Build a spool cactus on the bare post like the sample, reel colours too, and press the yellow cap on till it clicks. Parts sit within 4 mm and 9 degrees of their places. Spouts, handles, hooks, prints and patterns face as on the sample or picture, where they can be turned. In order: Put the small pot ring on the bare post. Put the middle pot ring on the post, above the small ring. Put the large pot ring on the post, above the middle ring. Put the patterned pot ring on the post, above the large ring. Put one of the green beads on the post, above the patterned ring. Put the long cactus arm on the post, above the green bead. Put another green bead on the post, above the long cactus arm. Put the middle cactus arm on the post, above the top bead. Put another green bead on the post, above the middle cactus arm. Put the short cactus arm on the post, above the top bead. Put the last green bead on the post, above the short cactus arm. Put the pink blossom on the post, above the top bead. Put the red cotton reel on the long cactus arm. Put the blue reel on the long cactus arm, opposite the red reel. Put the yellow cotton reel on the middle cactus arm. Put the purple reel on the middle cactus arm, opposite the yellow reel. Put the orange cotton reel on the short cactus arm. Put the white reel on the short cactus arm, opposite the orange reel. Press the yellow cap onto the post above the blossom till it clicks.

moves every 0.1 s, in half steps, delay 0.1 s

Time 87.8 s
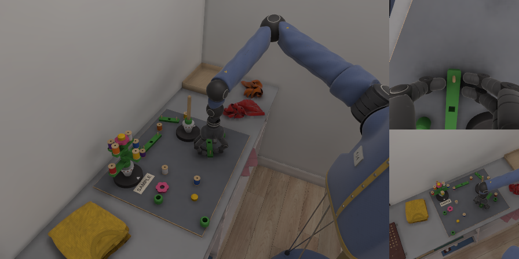C540 R530742492499600500400499495029t500473659i515525660m485525660e595611566

Rt500503500i500495500m500495500
Rt500503500i500495500m500495500
Rt500503500i500495500m500495500
Rt500499499i500500499m500500499
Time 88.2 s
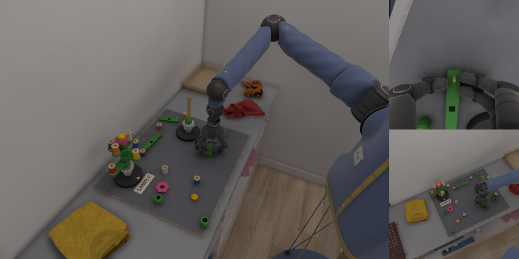C540 R530742492499600500400499495021t500476660i515520661m485520661e595611566

Rt500503497i500498498m500498498
Rt500506496i500496497m500496497
Rt500508496i500494498m500494498
R500494498
R500484498t500509496i500493497m500493497e504490501
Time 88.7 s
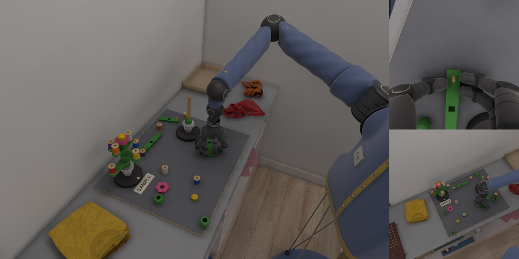C540 R530742492499600500400499495021t500476658i515520660m485520660e595611566

R502470500
R503448505500498500500i500492497m500492497
R506428511500492500500
R509412520500480500500e540462514
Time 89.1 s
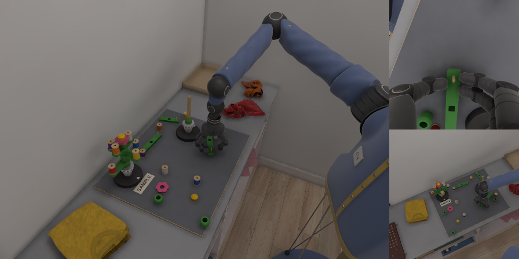C540 R530736493499600500400499495021t500476659i515520660m485520660e598608567

R510408524500470500500e546458515
R513406527502464498500e546462515
R515406529502462498500e548468515
R513404529500462498500e548466513
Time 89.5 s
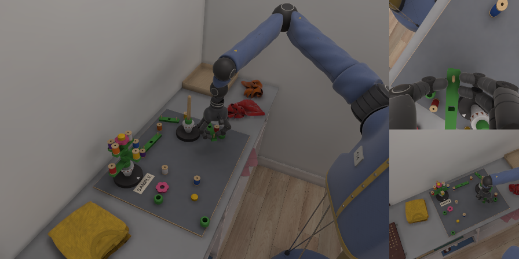C540 R533715499499600500404499471021t500476659i515519660m485519660e610598571

R511404528500462498500e545468510
R507404528502462498500e536468505
R499406528502462498500e530468502
R486408530500462498500e519466495
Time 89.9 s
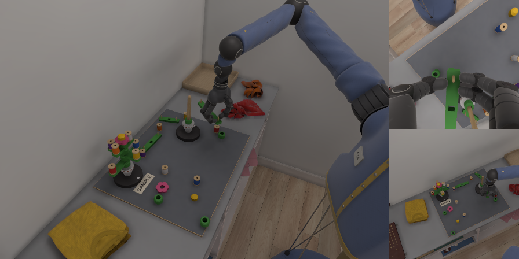C540 R534697505499600499415499448021t500476659i515519660m485519660e618592572

R471414533500462498500e508460489
R451430534502462500500e493438472
R437450533502464500500e482418456
R436474529502472500500e473440460
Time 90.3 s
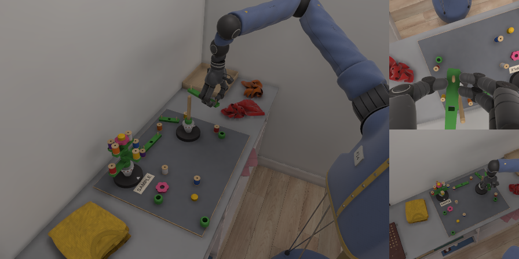C540 R528680513500600498433499426021t500476659i515519660m485519660e620582569

R447496521502482500500e470480476
R469512513
R487514506502498502500
R498508500
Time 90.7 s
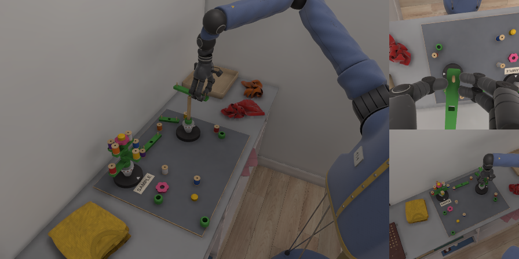C540 R517678518501600499445499417021t500476659i515519660m485519660e614574563

hold
hold
hold
hold
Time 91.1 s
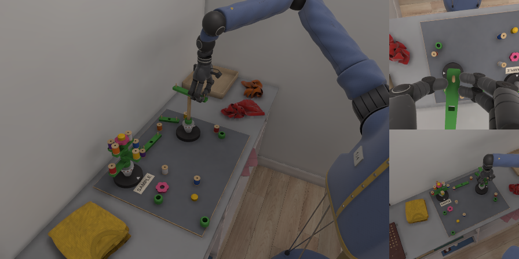C540 R516680518500600499445499417021t500476659i515519660m485519660e614574563

R502498498
hold
hold
hold
R501500496502498500500
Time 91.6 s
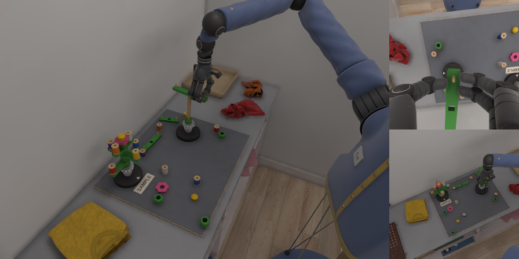C540 R516680518500600499445499417021t500476659i515519660m485519660e614575563

R501504496504498503500
R501506496504500503500
R502508498
R503510496
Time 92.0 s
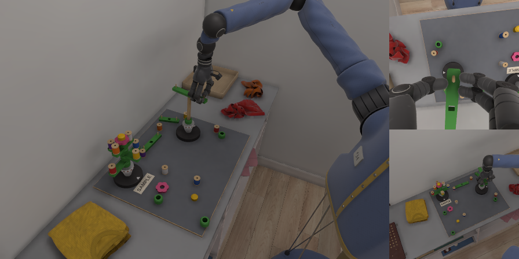C540 R516681518499600501445500416021t500476659i515519660m485519660e614575563

R503514496
R501520496
R500530498
R502546498e489520504
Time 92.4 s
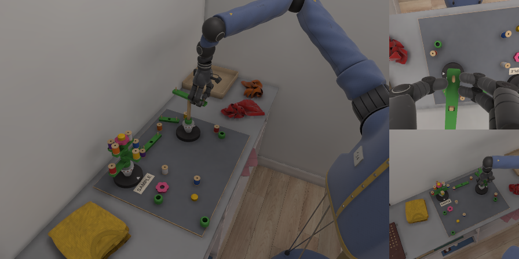C540 R516686518499600501445500416021t500476659i515519660m485519660e613577564

R502562498e485526505
R501572496e484536509
R502574498e484540509
R502568498e484536507
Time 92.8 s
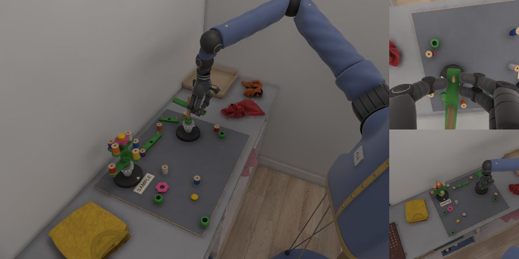C540 R516703518499600501445501416021t500476659i515519660m485519660e609584565

R503558496
R503546496
R502536498e494538511
R500522498e494540511
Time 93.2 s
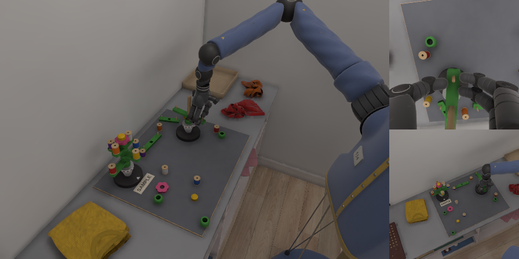C540 R516714518499600501445500416021t500476659i515519660m485519660e606590566

R502514498e496534509
Re499520506
R502498498
hold
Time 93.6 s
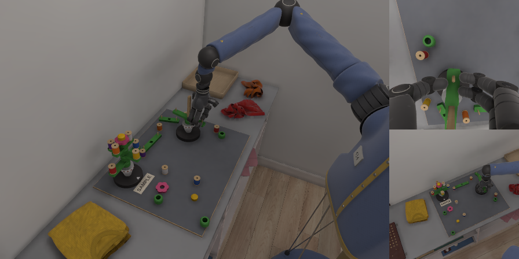C540 R516716518499600501445500416021t500476659i515519660m485519660e606594568

hold
Rt500505498i500496499m500496498
Rt500500501i500499500m500499500
Rt500498500i500502500m500502500
Rt500497500i500503500m500503500
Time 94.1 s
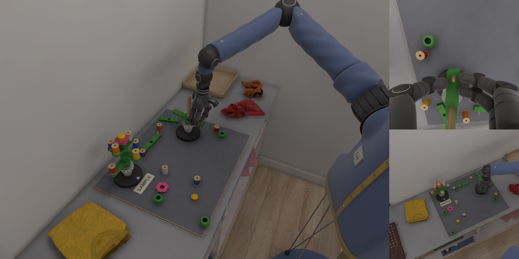C540 R516716518499600501445500416021t500476660i515519660m485519660e606594568

Rt500495499i500505500m500505500
Rt500489501i500512500m500512500
Rt500490501i500513500m500513500
hold
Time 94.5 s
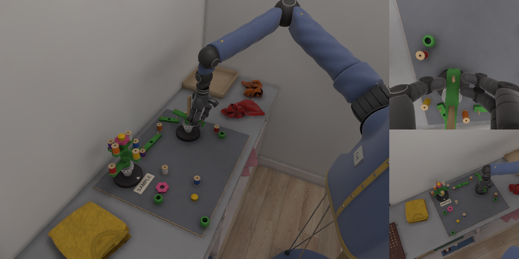C540 R516716518498600501445500416037t500468660i515527660m485527661e606594568

Rt500498500
Rt500500499
R503492496t500501498
R507482497
